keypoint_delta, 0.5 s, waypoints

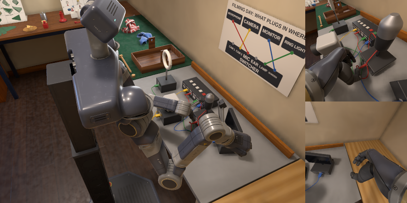R 311 693 523, 10 90 42, 97 0 -24, 29, tips 15 25 124, 23 69 126, 6 69 125, -10 40 66, -21 39 60. L 217 907 876, 45 89 3, 23 -8 -97, 11, tips 18 -28 106, 17 -66 108, 6 -44 74, -10 -40 66, -22 -39 59. Base. Camera 1011, -1 67 75, 100 1 0

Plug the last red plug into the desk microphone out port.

R500500500t499500500l500500500 L489487494511493487515494497t500502500i500498500m500500499r500500500l501500499 B500500500
